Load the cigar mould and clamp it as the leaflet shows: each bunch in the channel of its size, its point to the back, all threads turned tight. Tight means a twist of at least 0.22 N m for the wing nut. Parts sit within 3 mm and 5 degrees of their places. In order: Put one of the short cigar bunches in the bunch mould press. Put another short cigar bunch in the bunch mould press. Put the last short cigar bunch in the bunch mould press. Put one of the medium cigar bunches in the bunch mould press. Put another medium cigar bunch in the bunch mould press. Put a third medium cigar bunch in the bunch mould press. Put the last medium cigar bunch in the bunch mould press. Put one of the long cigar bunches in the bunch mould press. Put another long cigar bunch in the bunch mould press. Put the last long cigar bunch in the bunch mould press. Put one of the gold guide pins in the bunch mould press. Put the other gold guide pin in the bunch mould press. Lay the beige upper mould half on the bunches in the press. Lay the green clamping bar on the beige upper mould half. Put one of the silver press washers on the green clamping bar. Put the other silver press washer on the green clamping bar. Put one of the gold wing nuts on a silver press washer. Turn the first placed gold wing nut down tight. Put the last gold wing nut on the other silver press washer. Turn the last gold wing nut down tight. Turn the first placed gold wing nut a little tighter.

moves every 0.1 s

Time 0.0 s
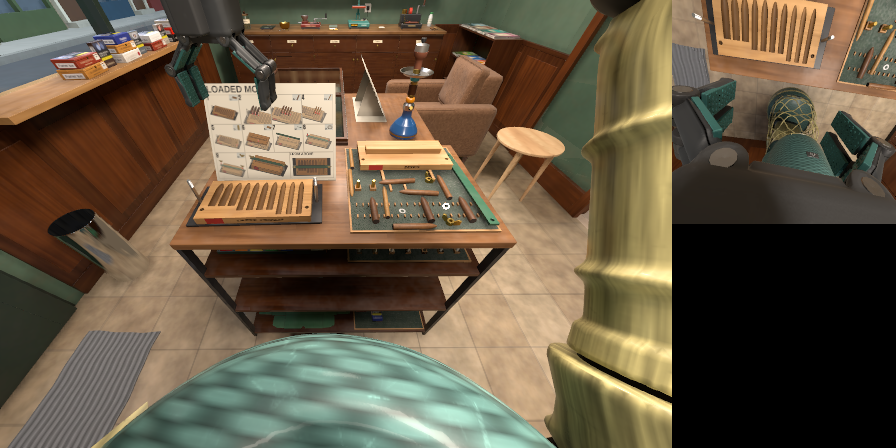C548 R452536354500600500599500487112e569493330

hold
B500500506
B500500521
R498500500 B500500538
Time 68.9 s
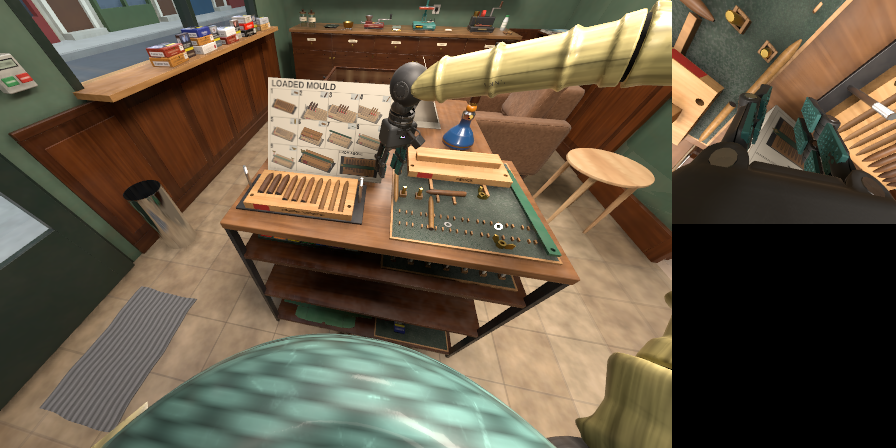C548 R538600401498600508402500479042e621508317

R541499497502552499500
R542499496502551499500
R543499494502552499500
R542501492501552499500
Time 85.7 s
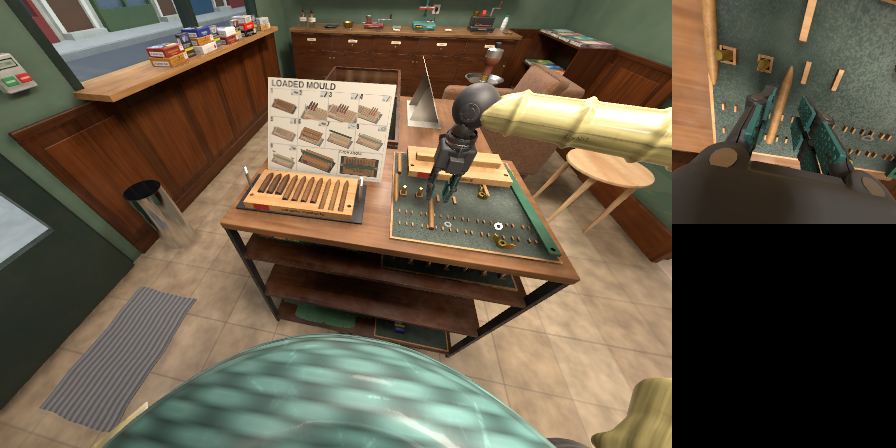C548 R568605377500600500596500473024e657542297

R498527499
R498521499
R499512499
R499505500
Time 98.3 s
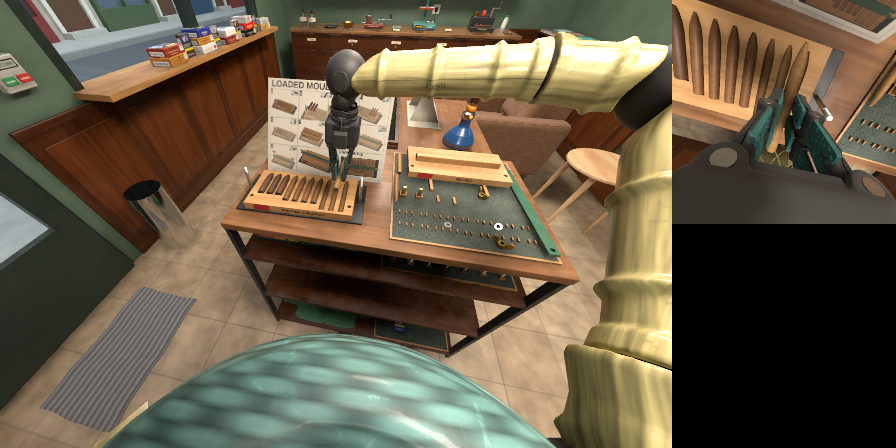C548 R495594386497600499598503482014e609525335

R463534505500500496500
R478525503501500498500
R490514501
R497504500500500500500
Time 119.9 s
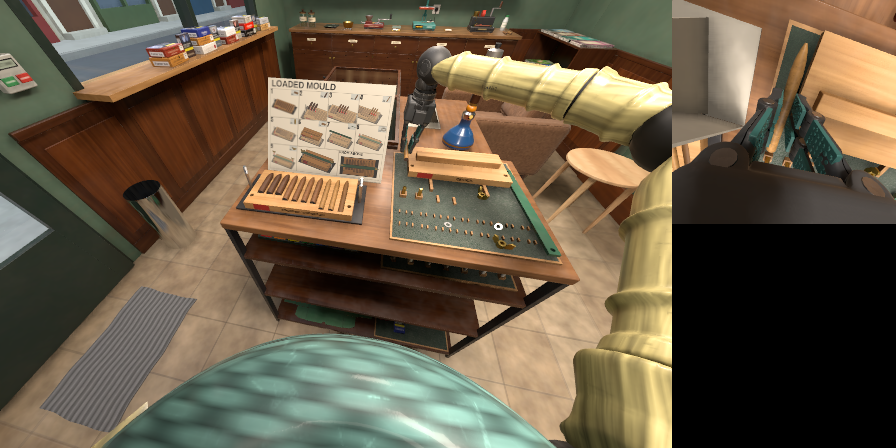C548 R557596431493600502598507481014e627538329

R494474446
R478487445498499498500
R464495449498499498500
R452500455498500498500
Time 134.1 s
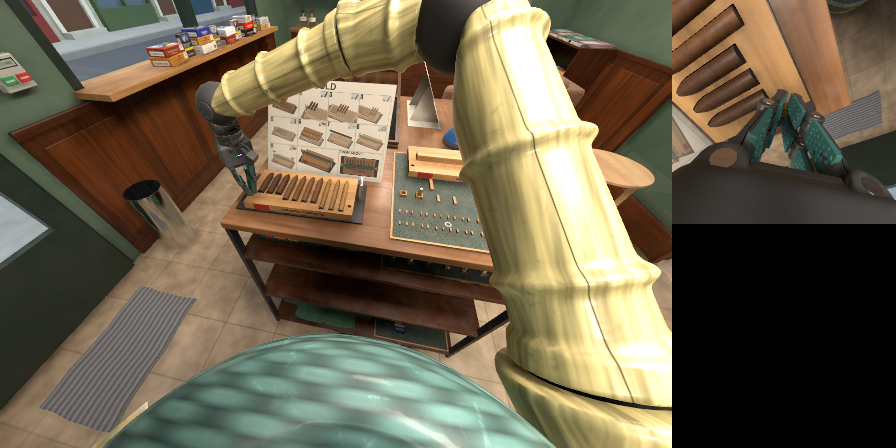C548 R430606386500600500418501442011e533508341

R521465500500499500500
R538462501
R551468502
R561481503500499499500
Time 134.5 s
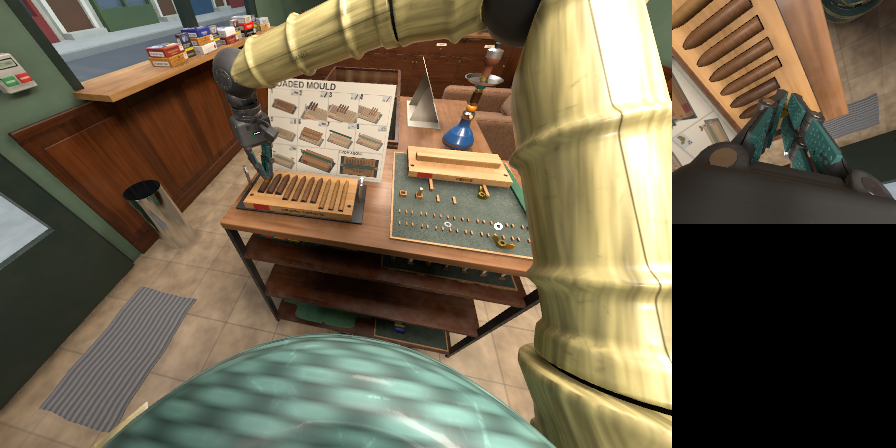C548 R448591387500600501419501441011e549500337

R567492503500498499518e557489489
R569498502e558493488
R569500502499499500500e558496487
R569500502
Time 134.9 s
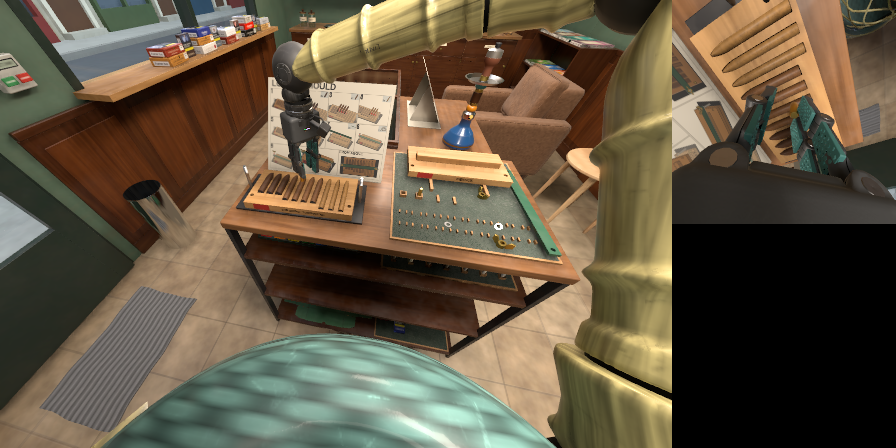C548 R478590388500600501420500440031e575496332

R569500502499498499500
R570500503
R570500503
R569501502499499499500
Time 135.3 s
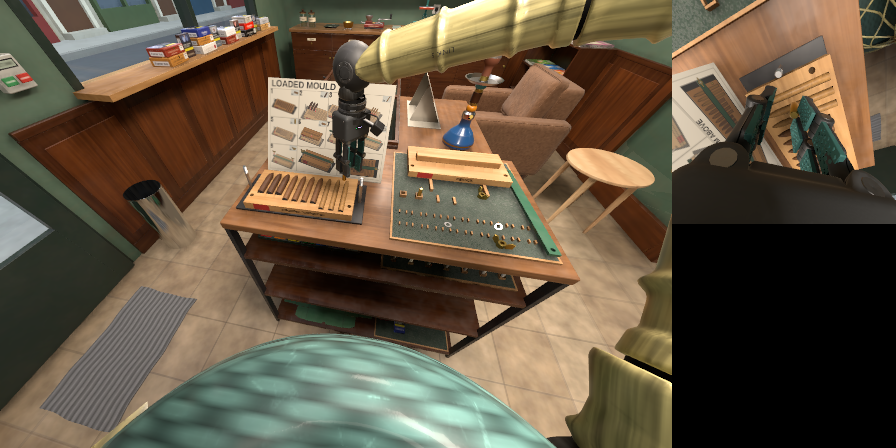C548 R508590389500600501421500438032e600498323

R569501502500498499500
R569500503
R569501502499499499500
R568505502499499499500
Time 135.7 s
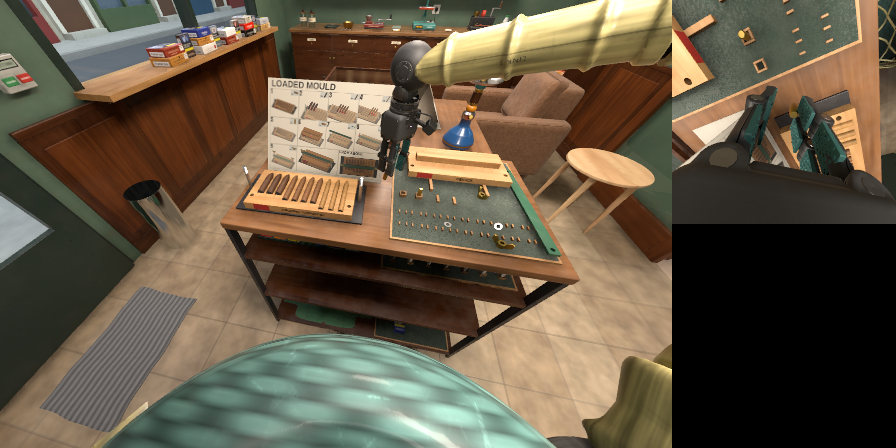C548 R534590389500600501423500437031e621503312

R565512502499499499500
R555521502
R542527502500499499500
R525523501
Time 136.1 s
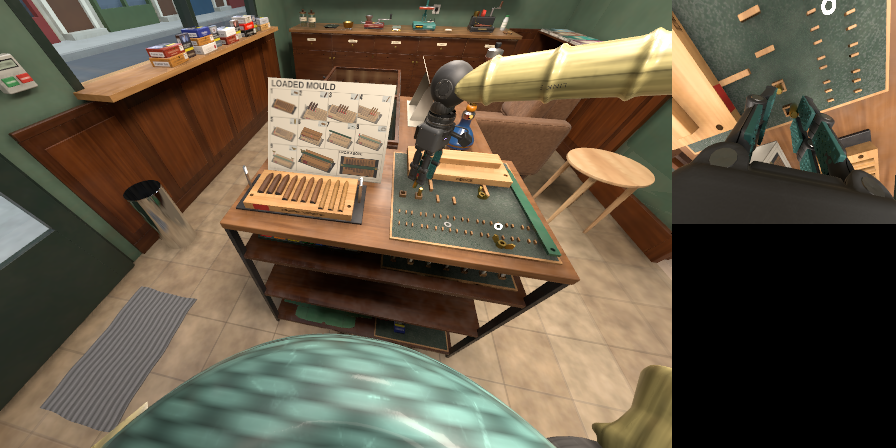C548 R559599390500600500424500435031e636510304

R512513500
R504505500
hold
R500500500
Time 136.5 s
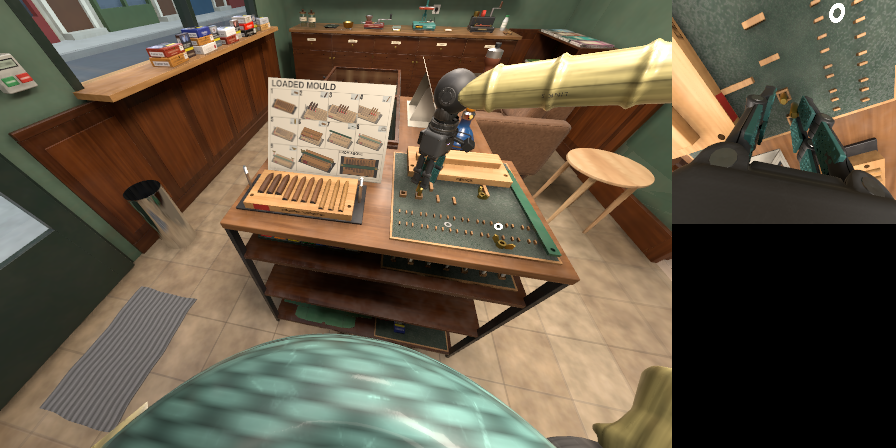C548 R561601390500600500424500435032e638512304

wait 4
R499500500
hold
R499499500
hold
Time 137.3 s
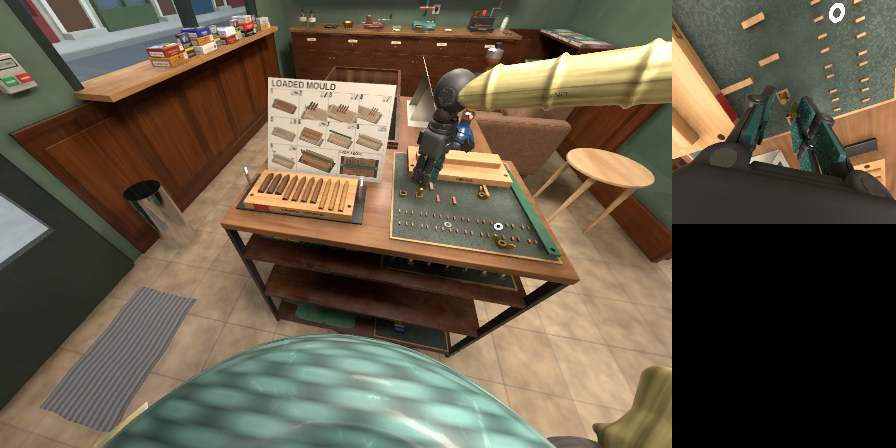C548 R561601390500600500424500435032e638512304

hold
hold
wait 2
R499505500500500500488
R499511501
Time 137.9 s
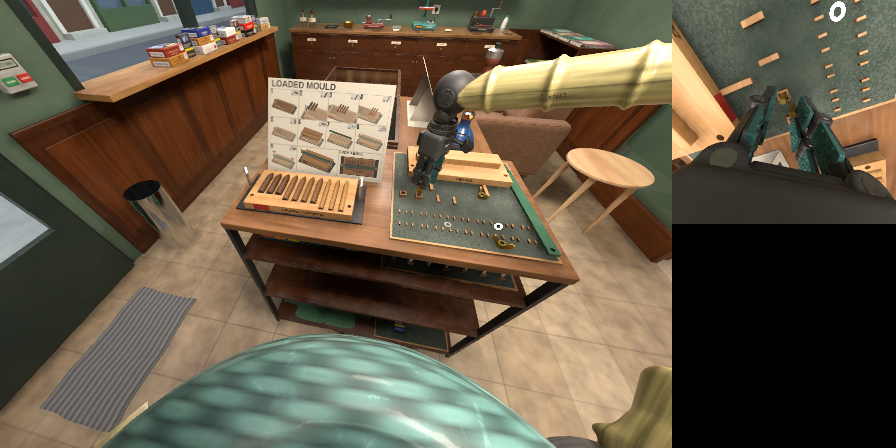C548 R561603390500600500424500435021e638512304

R499517501
R499519501500499501500
R500514500
R500512500500500500480
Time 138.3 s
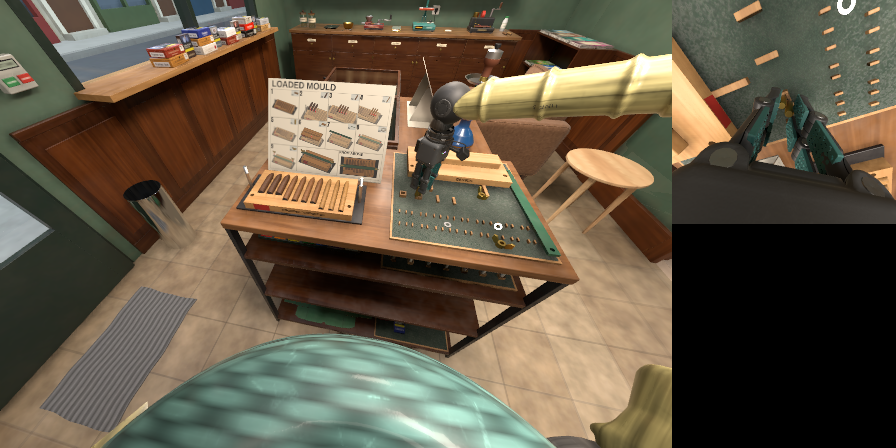C548 R561607391499600500424500435019e638515306

R501512500
hold
R502511501
hold
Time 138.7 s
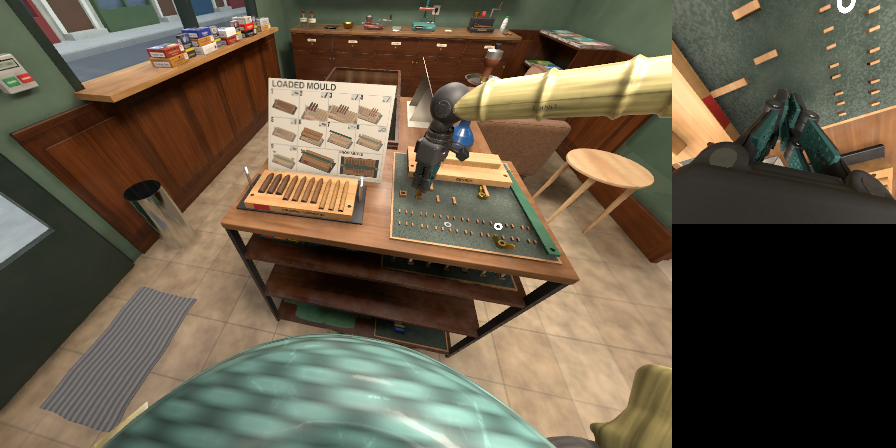C548 R561608391499600500424499435004e638515306

hold
R500501501500500500500
hold
hold
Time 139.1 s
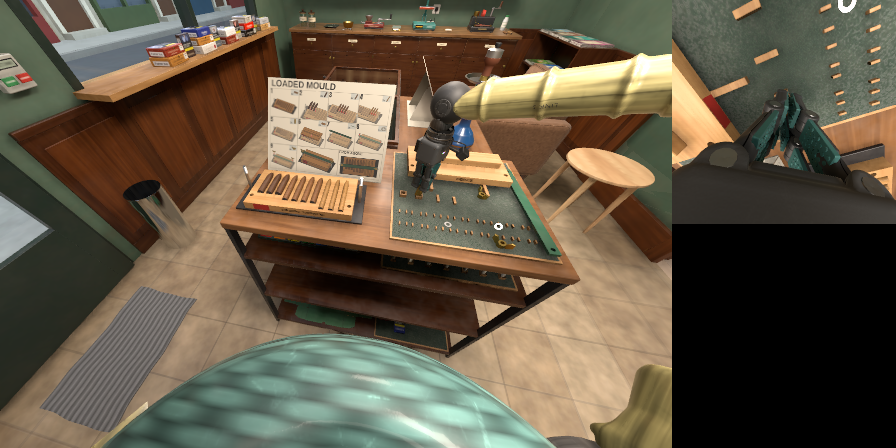C548 R560607391499600500424499435003e638515306

hold
R500500500
hold
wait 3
R500500500500500500514
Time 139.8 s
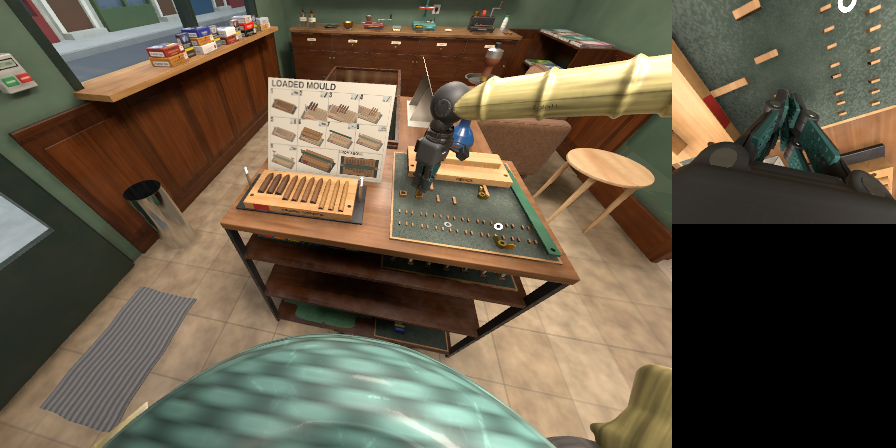C548 R561608391499600500424499435003e638515306

hold
hold
hold
R500500500
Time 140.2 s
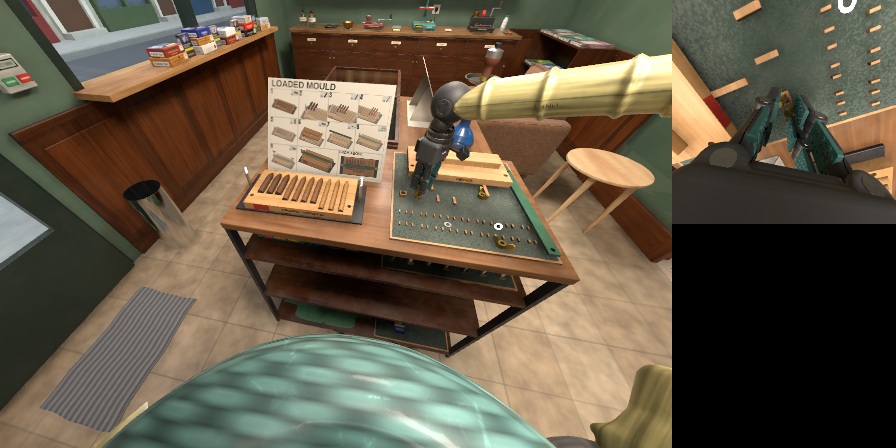C548 R561607391499600500424499435020e638515305

R501500500500500499500
R502496500500501498500
R502490500
R501489500
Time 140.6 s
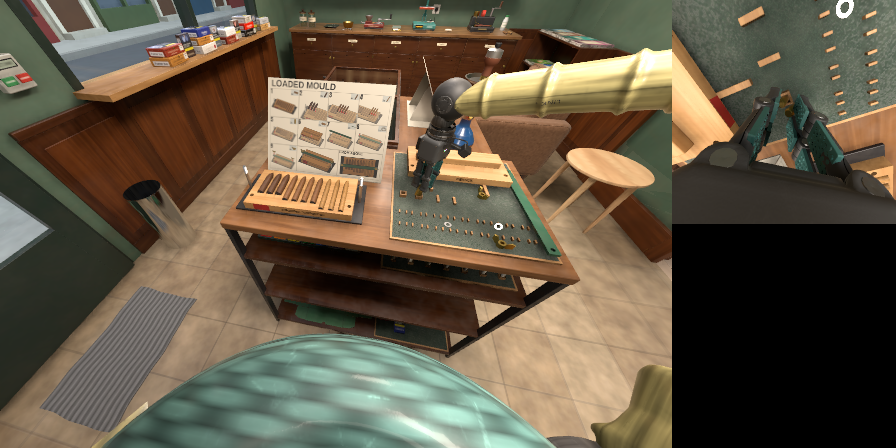C548 R562605391500600500424500435020e638514305

hold
hold
hold
hold
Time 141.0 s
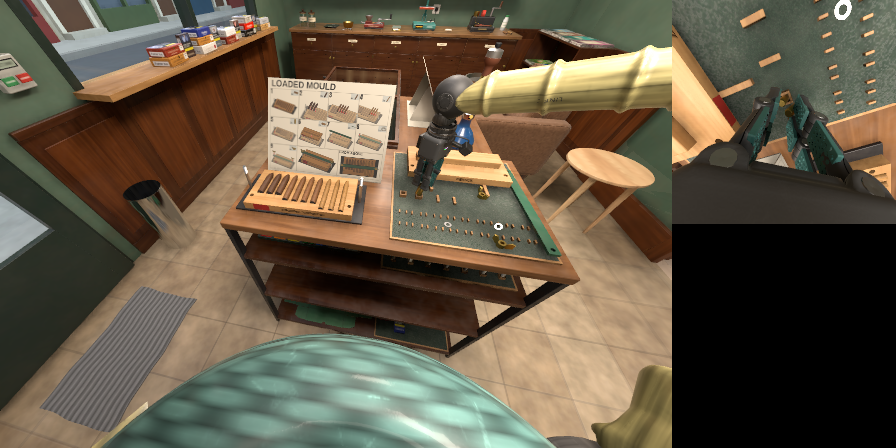C548 R562604391500600500424500435020e638513305

R499499500500500500512
hold
hold
hold
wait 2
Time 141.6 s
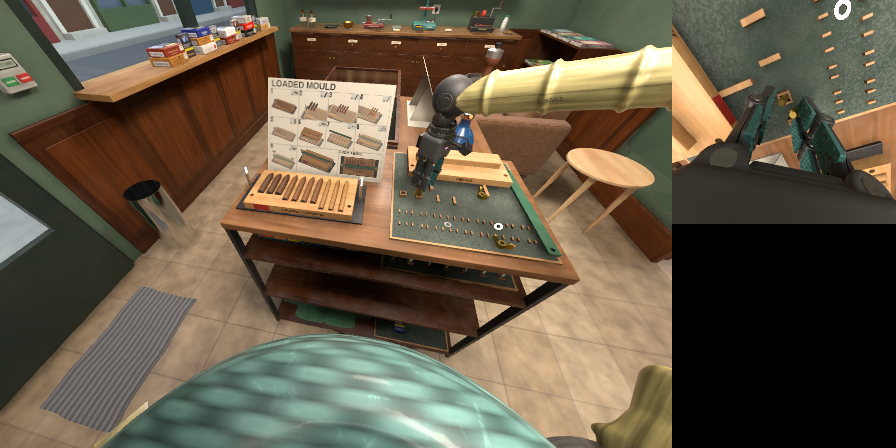C548 R561604391500600500424500435032e638513305

R501502500500500500488
R502506500
R502510500
R501513500
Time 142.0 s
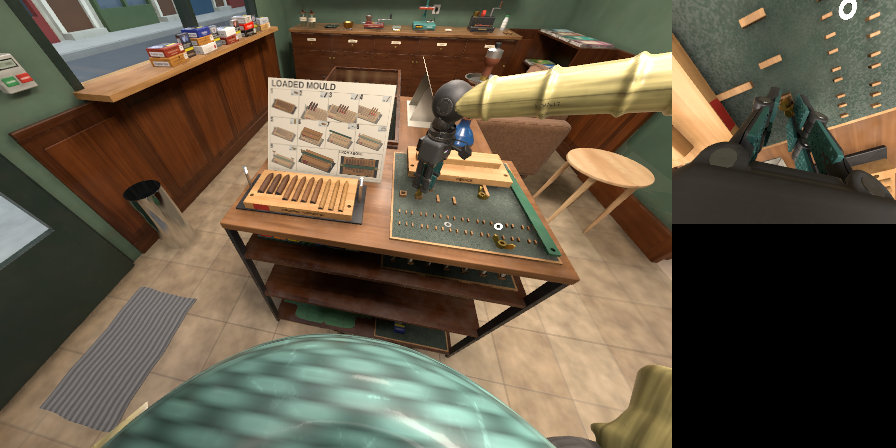C548 R562607391500600500424500435020e638514305

R501511500
R501511500500500500480
R501512501
hold
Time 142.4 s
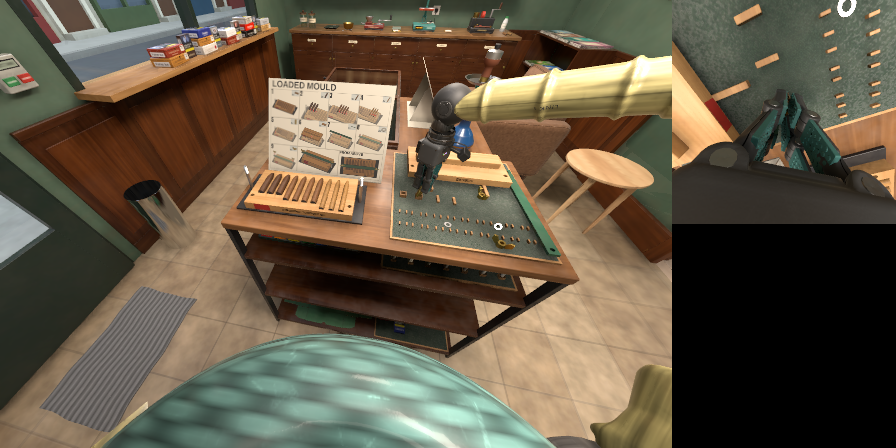C548 R562608391499600500424499435005e639515306

hold
hold
hold
R500501501500500500500
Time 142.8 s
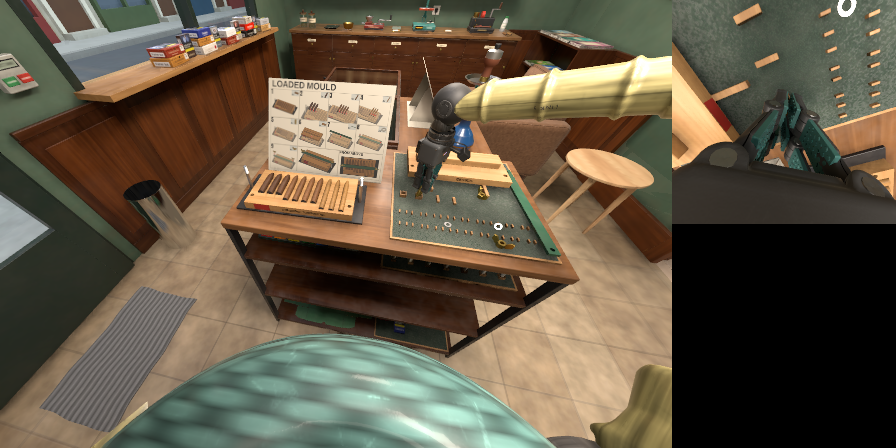C548 R562608391499600499424499435004e639515306

hold
hold
hold
R500500500500500500500
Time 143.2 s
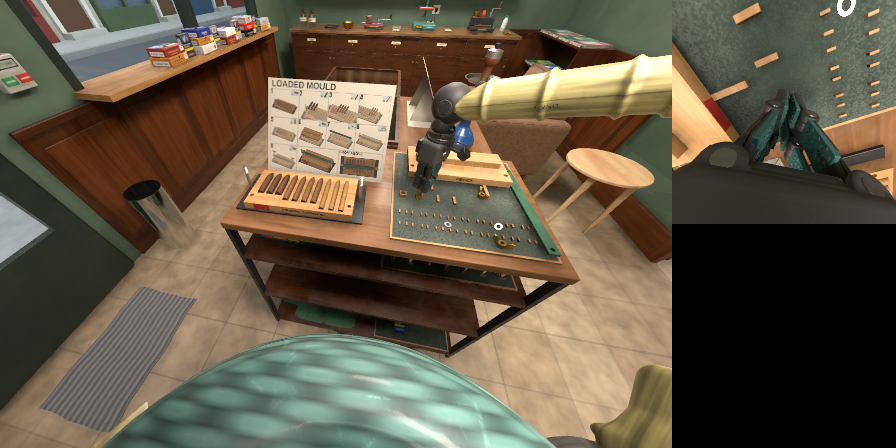C548 R561608390499600499424499435004e639515306

hold
hold
hold
hold
R500500500
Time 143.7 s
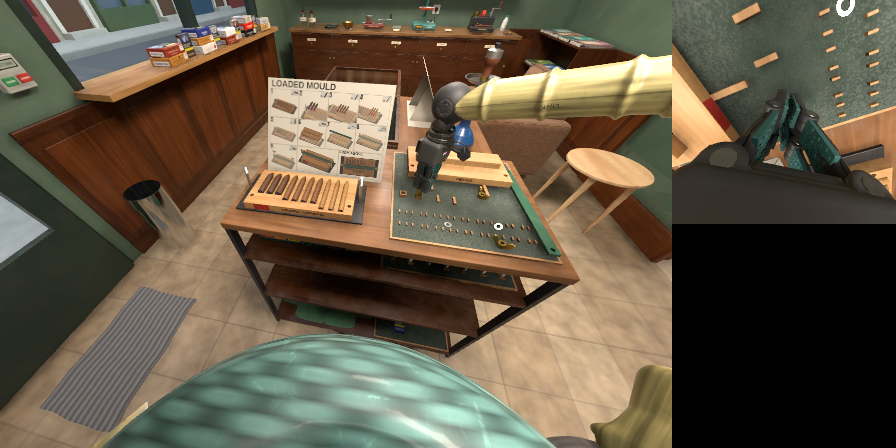C548 R561608390499600499424498435003e639515305

hold
hold
hold
R500500500500500500514
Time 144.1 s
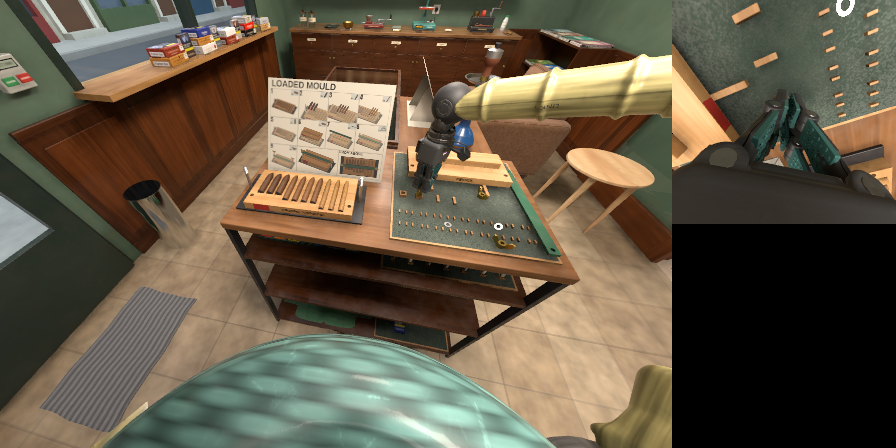C548 R561608390499600499424498435003e639515305

hold
hold
hold
R501499501
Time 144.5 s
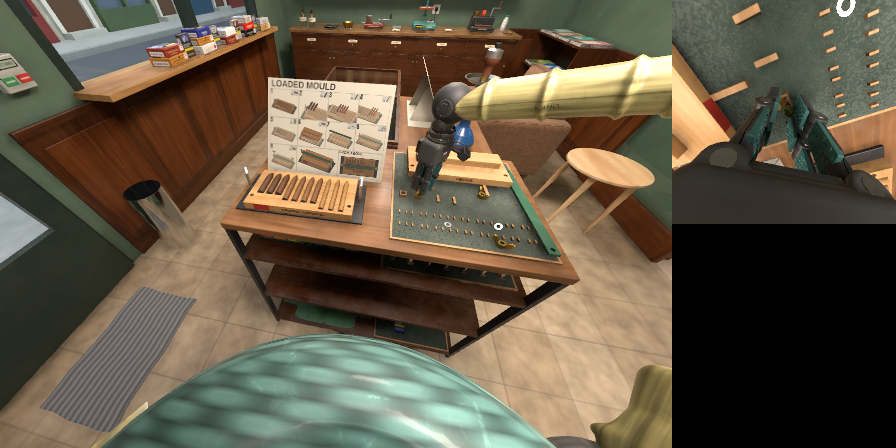C548 R561608390499600499424498435020e639515305

R503498503501500498500
R505496504
R504491503501500499500
R502489501
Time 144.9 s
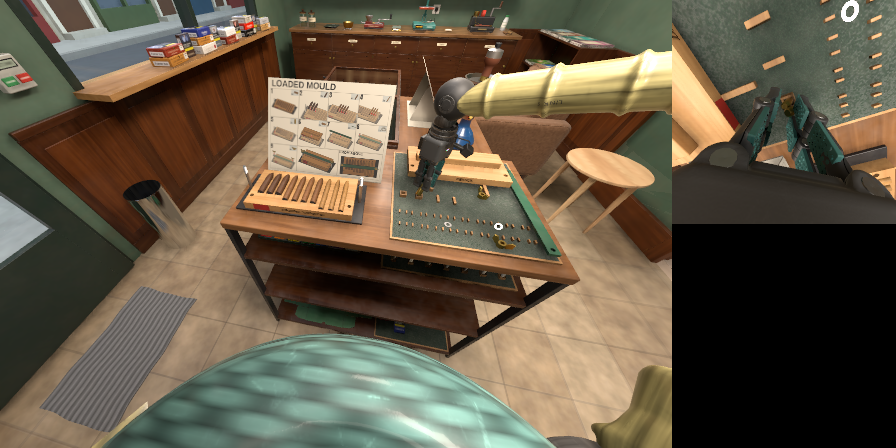C548 R563605391500600500424501435020e638514305

R501493500
hold
hold
hold
R499499500500500500512
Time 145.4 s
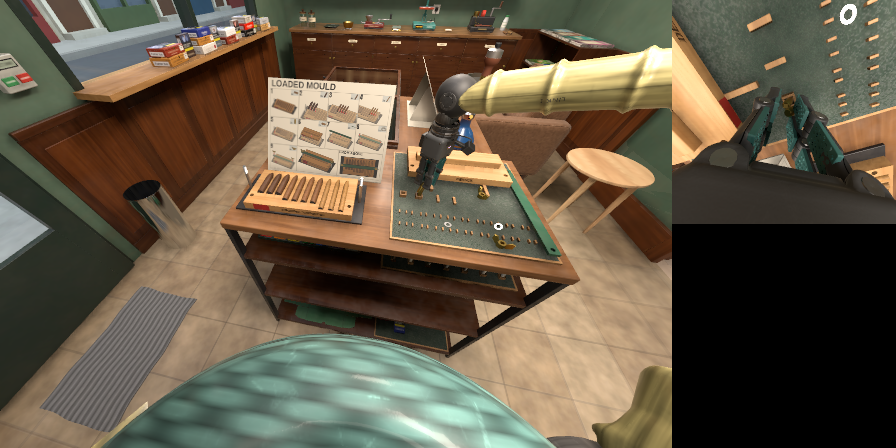C548 R563604391500600500424501435020e638513304

hold
hold
hold
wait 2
R498500498500498499500
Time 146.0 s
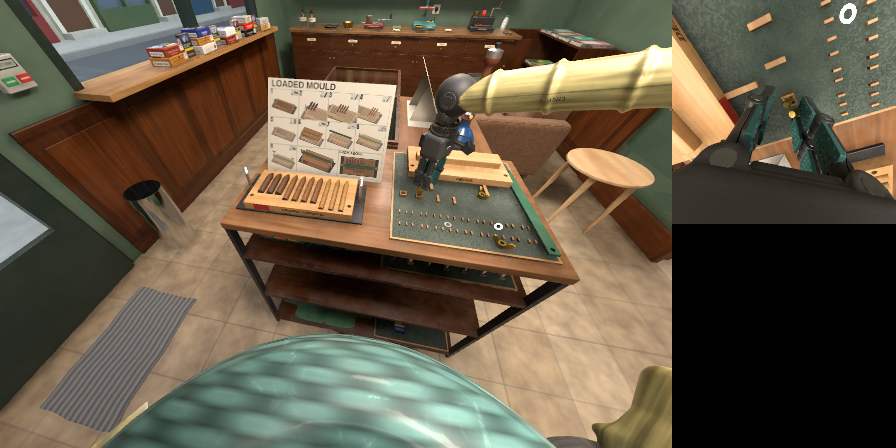C548 R563604392500600500424501435032e638513304

R495499496501495499500
R486495491503487498500
R477492485505477496500
R465489478508467496500
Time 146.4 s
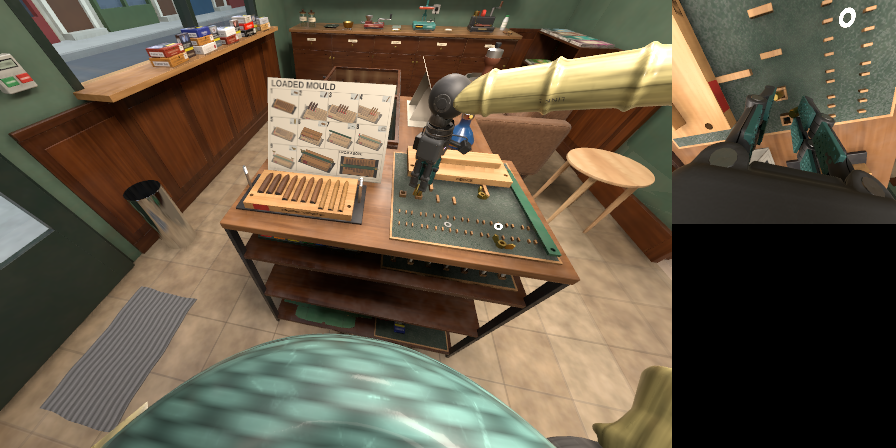C548 R558602388503600505439506421032e637511303

R456485474510459496500
R452482473512454498500
R449482474513452500500
R447483477512452502500
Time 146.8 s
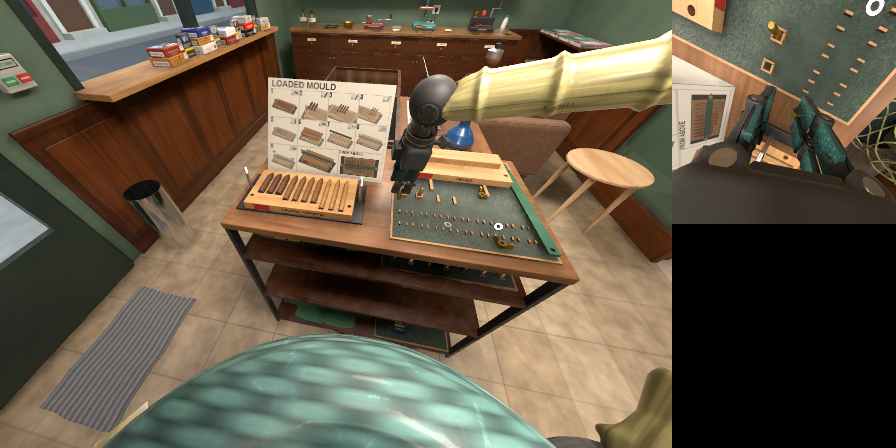C548 R537595376497597524501524403032e637508301

R444486481511452504500
R443495489510453507500
R447505497509456509500e505534522
R457516505506463509500e503540527
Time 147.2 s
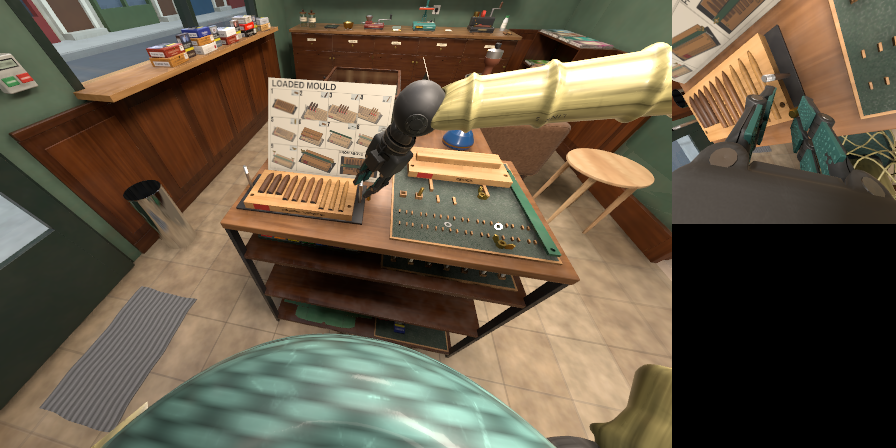C548 R513593371470591528560541431032e638516307

R469523510504472507500
R481520510502483505500
R491513506501492504500
hold
